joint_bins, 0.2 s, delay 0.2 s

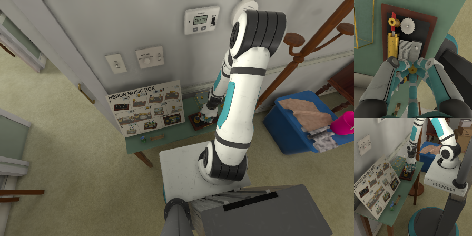R joints 20 36 132 1 12 -169, 401 -126 79, 0 0 -100, -85 53 0, 16, tips 0 -17 145, 15 -5 146, 9 13 145, -9 13 145, -16 -5 146. Torso joints 767. Camera 5 172 915, 46 -10 -88, -21 -98 0

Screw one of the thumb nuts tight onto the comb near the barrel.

128 131 127 128 126 128 2 128 128 128 127 128 127 129 128 128 128 128 128 128 128 128 128
